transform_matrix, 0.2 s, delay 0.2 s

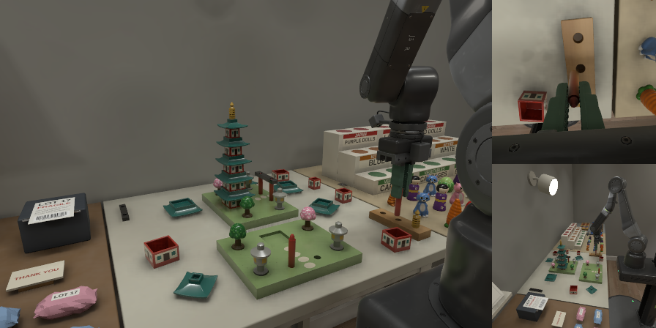R 362 -195 88, 0 0 -100, 0 -100 0, 11. Base. Camera -72 392 333, 86 -43 -26, -45 -89 -2
matrix: 1.000 0.004 -0.004 0.362 0.004 -1.000 -0.001 -0.195 -0.004 0.001 -1.000 0.088; gripper: 0.011
base: 0.000 0.000 0.000

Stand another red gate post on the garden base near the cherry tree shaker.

matrix: 1.000 0.004 -0.005 0.350 0.004 -1.000 0.000 -0.114 -0.005 0.000 -1.000 0.123; gripper: 0.008
